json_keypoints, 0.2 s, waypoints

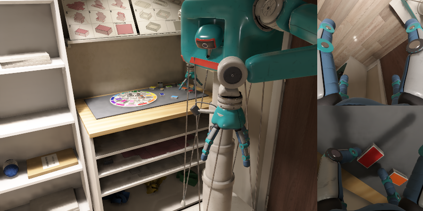R -182 -552 40, 0 0 -100, 4 -100 0, 43, tips 0 -28 123, 96 0 108, 0 28 124, -95 0 110. L 343 424 198, 0 0 -100, 0 -100 0, 126, tips 0 73 123, 73 0 123, 0 -73 123, -73 0 123. Base. Camera 753 869 550, -40 -85 -35, -90 44 -4
{"right": {"points": [-181.9, -551.3, 160.0, -183.7, -520.5, 39.9, -181.1, -583.2, 40.1], "thumb": [0.0, -27.9, 123.2], "index": [96.0, 0.0, 108.4], "middle": [0.0, 28.2, 123.5], "ring": [-94.6, 0.0, 110.0]}, "left": {"points": [343.4, 423.5, 318.1, 343.3, 350.5, 198.0, 343.2, 496.6, 198.1], "thumb": [0.0, 72.7, 123.1], "index": [72.8, 0.0, 123.1], "middle": [0.0, -72.8, 123.1], "ring": [-72.8, 0.0, 123.1]}, "base": [0.0, 0.0, 0.000]}

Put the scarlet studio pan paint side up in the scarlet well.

{"right": {"points": [-181.8, -551.2, 158.6, -183.7, -524.9, 38.5, -181.6, -578.7, 38.7], "thumb": [0.0, -23.4, 123.2], "index": [95.6, 0.0, 109.1], "middle": [0.0, 22.7, 123.5], "ring": [-96.6, 0.0, 108.1]}, "left": {"points": [343.4, 423.4, 318.2, 343.3, 350.4, 198.1, 343.3, 496.5, 198.2]}, "base": [0.1, 0.0, 0.000]}
